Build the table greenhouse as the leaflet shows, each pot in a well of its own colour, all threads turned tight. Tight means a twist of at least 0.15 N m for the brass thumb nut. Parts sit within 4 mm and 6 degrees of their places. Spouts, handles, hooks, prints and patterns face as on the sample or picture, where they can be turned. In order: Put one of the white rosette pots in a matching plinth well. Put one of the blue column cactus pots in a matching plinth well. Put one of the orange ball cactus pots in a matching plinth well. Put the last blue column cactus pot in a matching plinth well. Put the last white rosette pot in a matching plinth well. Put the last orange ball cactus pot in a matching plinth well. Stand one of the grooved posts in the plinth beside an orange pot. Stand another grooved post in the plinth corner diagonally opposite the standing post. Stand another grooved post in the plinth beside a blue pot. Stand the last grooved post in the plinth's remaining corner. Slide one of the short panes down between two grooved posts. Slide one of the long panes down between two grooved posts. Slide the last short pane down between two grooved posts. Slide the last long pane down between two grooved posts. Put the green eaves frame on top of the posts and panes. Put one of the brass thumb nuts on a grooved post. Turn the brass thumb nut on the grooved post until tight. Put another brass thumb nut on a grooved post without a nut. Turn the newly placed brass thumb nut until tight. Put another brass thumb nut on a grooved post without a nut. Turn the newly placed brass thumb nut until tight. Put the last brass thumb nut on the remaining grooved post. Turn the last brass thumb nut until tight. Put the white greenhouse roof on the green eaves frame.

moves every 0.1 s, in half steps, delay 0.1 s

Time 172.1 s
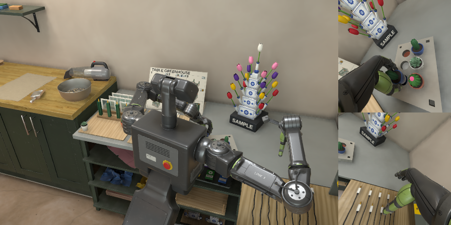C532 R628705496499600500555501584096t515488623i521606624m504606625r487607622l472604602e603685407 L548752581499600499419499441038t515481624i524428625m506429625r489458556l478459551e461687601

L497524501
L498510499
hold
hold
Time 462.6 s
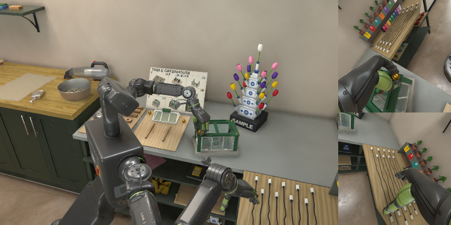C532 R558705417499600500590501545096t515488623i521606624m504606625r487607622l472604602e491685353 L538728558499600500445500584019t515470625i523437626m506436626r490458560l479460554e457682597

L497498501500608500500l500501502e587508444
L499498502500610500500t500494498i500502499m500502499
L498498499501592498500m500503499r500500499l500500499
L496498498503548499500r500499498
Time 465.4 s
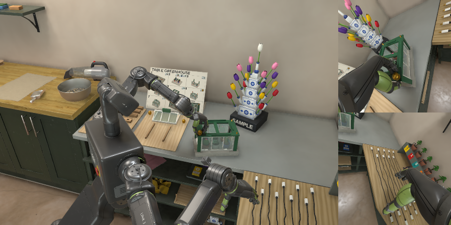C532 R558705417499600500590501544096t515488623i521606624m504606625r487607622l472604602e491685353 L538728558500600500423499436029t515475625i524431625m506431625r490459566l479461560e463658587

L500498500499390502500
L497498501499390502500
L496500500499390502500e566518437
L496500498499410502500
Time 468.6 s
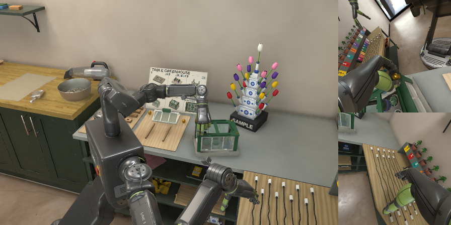C532 R558705417499600500590501544096t515488623i521606624m504606625r487607622l472604602e491685352 L538728558499600499519501598018t515469625i524437625m506437626r490459560l479460554e475684584

Li499501500
L495498502503502499500t500496499m500502499
Ll500500501
Lr500500501
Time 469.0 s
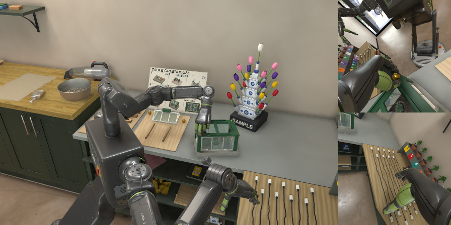C532 R558705417499600500590501545096t515488623i521606624m504606625r487607622l472604602e491685352 L538728558500600499532501595018t515469625i524436626m506437626r490459560l479460554e477684583

L497498501502498501500t500498499m500501499
L499498502500492500500t500499500i500501500m500501500r500500499l500500499
L499498502500474500500t500502500i500498500m500498500r500500499e484494517
L497498501500436500500t500504500i500496500m500496500
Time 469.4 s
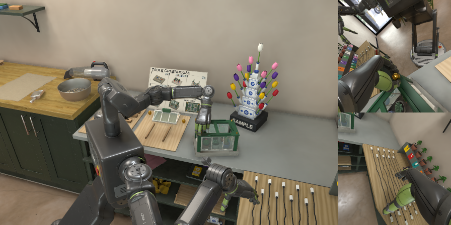C532 R558705417499600500590501544096t515488623i521606624m504606625r487607622l472604602e491685353 L538728558499600500528501596019t515470625i524436626m506436626r490459560l478460554e475684584

L497498501500404500500t500506500i500494500m500494500r500500501l501500501e418492565
L495496502500392500500t500504500i500497500m500497500r500501503l500500502
L496496500500392500500r500502503l500500503
L497498497499400497500r500501503e429470535
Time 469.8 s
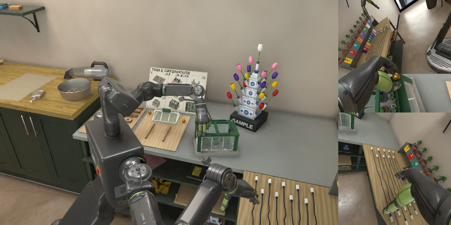C532 R558705417499600500590501545096t515488623i521606624m504606625r487607622l472604602e491685353 L538728558499600501470499595029t515475625i524431626m506431626r490459561l479460555e462682595

L499496497499408497500l500500502
L498496499499416497500r500500502e461452510
L498498499498424499500r500500502
L498498499498426499500t500499500l501501502
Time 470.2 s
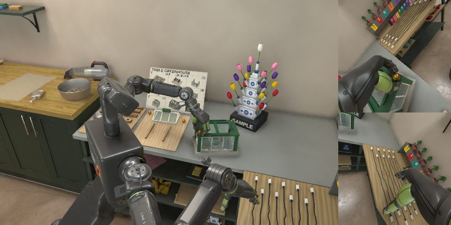C532 R558705417499600500590501544096t515488623i521606624m504606625r487607622l472604602e491685353 L538728558499600500412499548029t515475625i524431626m506431625r490460564l478460558e448672600

L496498500500426500500
L498498499500424500500e513482490
L500498500500422500500
L500498500498414499500
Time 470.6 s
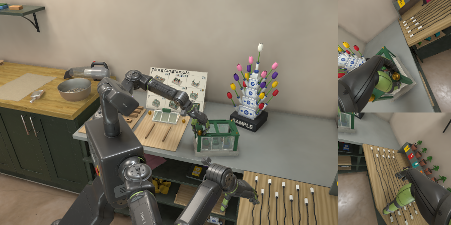C532 R558705417499600500590501545096t515488623i521606624m504606625r487607622l472604602e491685353 L538729557499600500400499495029t515474625i524431626m506431625r490460566l479461560e451667597

L499496502498402499500
L499498502500394500500e574474449
L500498500500390500500
L500498500500390500500
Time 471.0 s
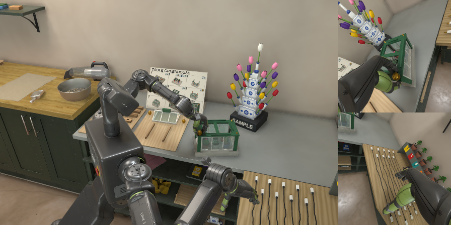C532 R558705417499600500590501544096t515488623i521606624m504606625r487607622l472604602e491685353 L538728558500600500429500429029t515474625i524431626m506431625r490460566l479461560e465662588

L497500501499390502500e577498433
L497500501499390502500e569496429
L496500500499392502500e561486424
L496498498499428502500
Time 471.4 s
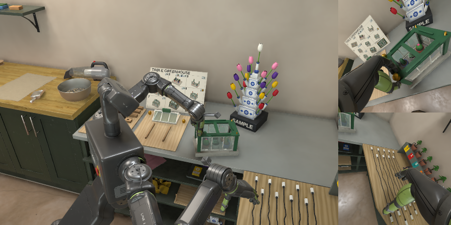C532 R558705417499600500590501545096t515488623i521606624m504606625r487607622l472604602e491685353 L538728558500600500503500400029t515474625i524431626m506431625r490460566l479461560e480661573

L498496499500470500500
hold
hold
L497498501500506500500t500496500i500505500m500504500
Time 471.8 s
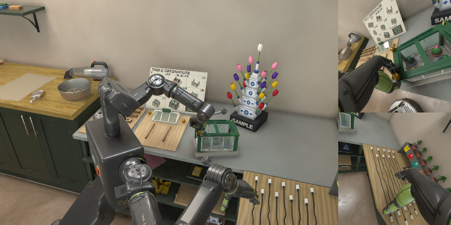C532 R558705417499600500590501545096t515488623i521606624m504606625r487607622l472604602e491685353 L538728558500600500526500403029t515474625i524431626m506431625r490460566l479461560e481661571

L497498501500518500500t500494500i500506500m500505500
L497498501500554500500i500506500m500505500e473480523
L497498501500590500500t501495499i500503499m500502499l500500499
L495498502500606500500t501494498i500502499m500502499r500499498l500500497
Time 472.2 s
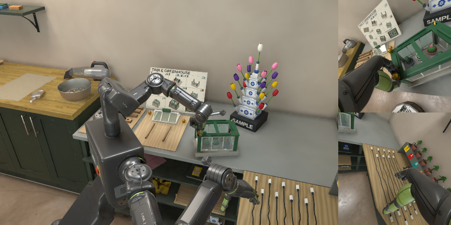C532 R558705417499600500590501545096t515488623i521606624m504606625r487607622l472604602e491685353 L539728558499600500507500400020t515470625i524436626m506436626r490460566l479461560e479659573

L495498502498610499500t500493498i499504499m500503499r500500497e429494565
L497498501498608499500m500504499l500500497
L498498499501608498500r500500497l500500498
L498498499501608498500l500499498e424522557
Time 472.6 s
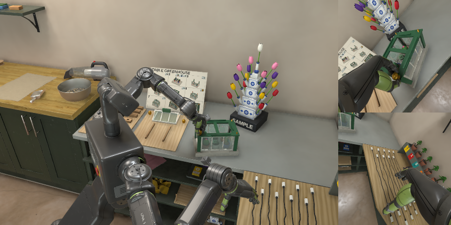C532 R558705417499600500590501545096t515488623i521606624m504606625r487607622l472604602e491685353 L538729558499600500426499433018t516469624i523437626m506436625r491460563l479461556e460660590

L497496501500604500500r499499498l500499498e432514543
L497496503498592499500e449512528
L498498504499578497500
L498496504499572497500t499494499r500499498
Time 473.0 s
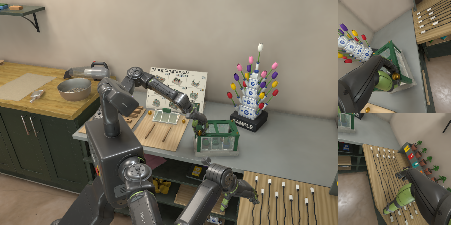C532 R558705417499600500590501544096t515488623i521606624m504606625r487607622l472604602e491685353 L538729557499600500400499492018t516469624i523437626m506436625r490459560l478460554e451662596

L499496502498570499500
L501498503500570500500e505562515
L498498504500572500500t499495498i500502499m500502499e515574511
L498498506500578500500t499496499r500500501
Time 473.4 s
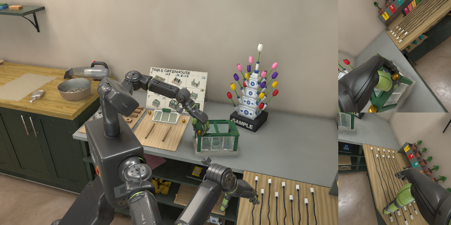C532 R558705417499600500590501545096t515488623i521606624m504606625r487607622l472604602e491685353 L538729558499600500413499549018t515470625i523438626m506437625r490459559l478460554e449675600

L497498503500586500500r500500502l501500501
L497498501501594498500t499494499i500503499m500503499
L500498500499602497500
L500498500500610500500t500493498r500500499e590512443
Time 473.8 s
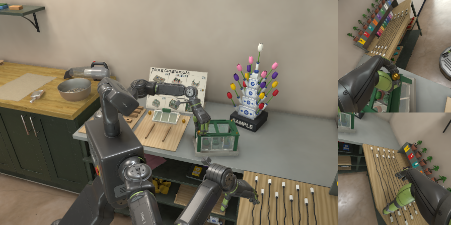C532 R558705417499600500590501545096t515488623i521606624m504606625r487607622l472604602e491685353 L538729558499600500460499592018t515470625i524437625m506436625r490459561l479460555e461683595

L498498499500610500500l500500499
L498496499501594498500
L497496501501552498500
hold
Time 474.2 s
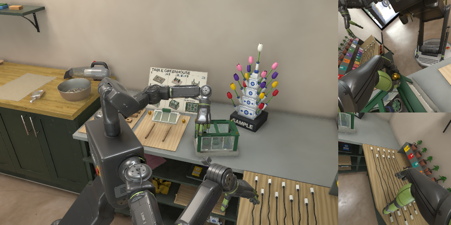C532 R558705417499600500590501545096t515488623i521606624m504606625r487607622l472604602e491685353 L538729558500600499530501595018t515470624i524437625m507436625r490459560l479460554e476684583

L495498502
L496498500502500501500
hold
L497496501502498501500t500496499i499502500
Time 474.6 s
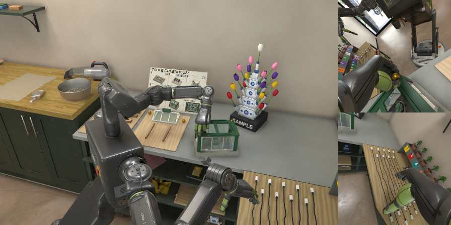C532 R558705417499600500590501545096t515488623i521606624m504606625r487607622l472604602e491685353 L538729558500600499533501594018t515469624i524437625m507436625r490459559l479460554e477684583

L498496499500494500500t500499500i500501500m500501500
L498496499500480500500t500501500i500499500m500499500e486494513
L498498499500442500500t500503500i500496500m500496500
L497498501500408500500t500504500i500495500m500495500
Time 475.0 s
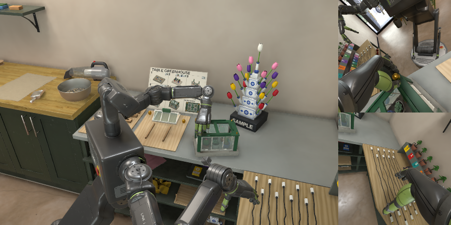C532 R558705417499600500590501544096t515488623i521606624m504606625r487607622l472604602e491685353 L538728558499600500526501596020t515471625i524437625m507436626r490459559l479460554e475684584

L495498502500392500500e405488566
L495496502501392498500r500500502l500500502
L496496498501398498500r500500503
L499496497498408499500r500500503e440456522
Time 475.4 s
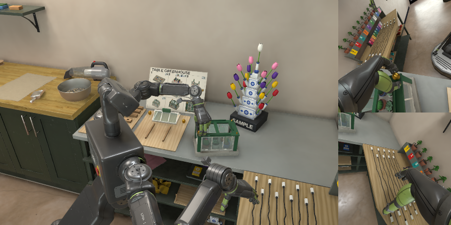C532 R558705417499600500590501545096t515488623i521606624m504606625r487607622l472604602e491685353 L538729558499600501455499589028t514474625i524432625m507431626r490459560l478460554e458681597

L498498499498414499500m500501500l500500502
L498498499498422499500r500500502
L496498498498426499500r500500502l500500502
L497498501500426500500r500500502
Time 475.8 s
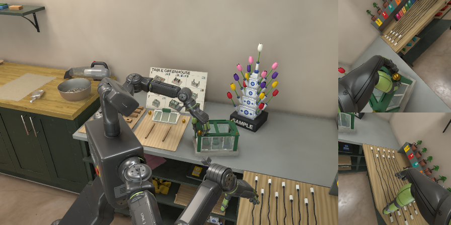C532 R558705417499600500590501545096t515488623i521606624m504606625r487607622l472604602e491685353 L538728558499600500410499544028t514475625i524432625m507432626r490459563l478460557e449672600

L498498499500424500500e513482490
L500498500500424500500r500501501l501501501
L500498500500416500500r500501501
L499498502501402498500
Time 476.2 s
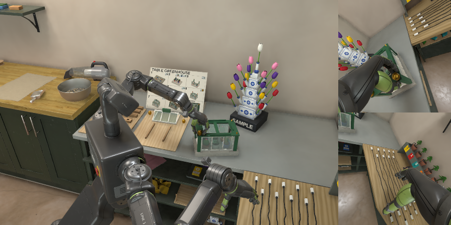C532 R558705417499600500590501545096t515488623i521606624m504606625r487607622l472604602e491685353 L538729557499600500400499491028t514475625i524432625m507432626r490459565l478460558e451667597

L499498502501396498500l500500501
L498498499498392499500e579478442
L497498501497390501500
L499498502499388502500
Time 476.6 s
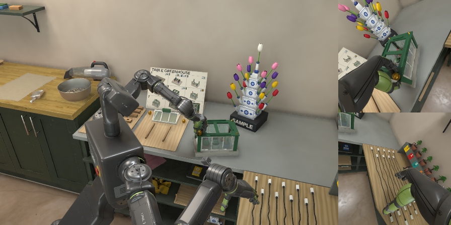C532 R558705417499600500590501545096t515488623i521606624m504606625r487607622l472604602e491685353 L538728557500600499441500419028t514475625i524432625m507432626r490460566l479461560e468662585

L497500501499388502500e574504429
L498500499499390502500e564486421
L498498499499418502500e544484438
L498496499500462500500
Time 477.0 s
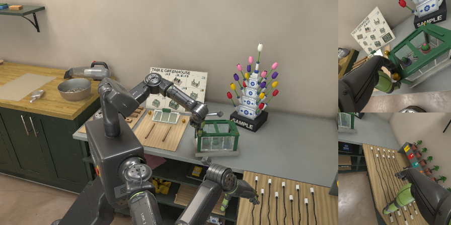C532 R558705417499600500590501545096t515488623i521606624m504606625r487607622l472604602e491685353 L538728558500600500509500400028t514475625i524432625m507432626r490460566l479461560e479661574

hold
hold
L497498503500502500500t501497500i500502500m500502500
L497500501500506500500t501494500i500505500m500506500
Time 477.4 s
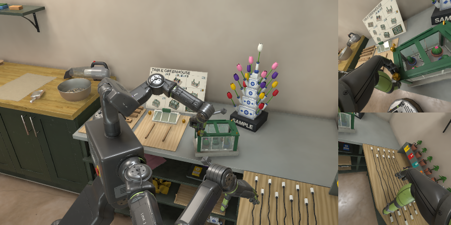C532 R558705417499600500590501545096t515488623i521606624m504606625r487607622l472604602e491685353 L538728558500600500526500403028t514475625i524432625m507432626r490460566l479461560e481661571

L498500499500518500500t500497500i500503500m500503500
L497498501500554500500t500494499i499503500m500503499r500500499l500500499
L496498500500590500500t500494498i499503499m500502498r500500497l500500497e453480545
L496498500501606498500t500493498m500503499
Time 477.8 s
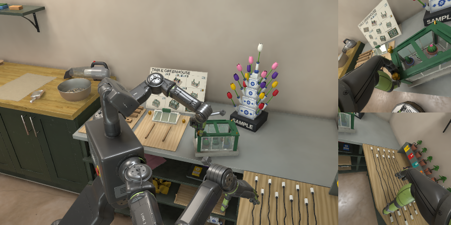C532 R558705417499600500590501545096t515488623i521606624m504606625r487607622l472604602e491685353 L538728558499600500497500400019t515470624i524436626m507436625r490460565l478461559e476658576

L496498500501608498500t500495499i500503499r500500497l501500497e430492562
L497496501500610500500r500500497l501499498
L497496501500608500500m500503499l501499498
L497498501498608499500r500499498l500499498e424522557
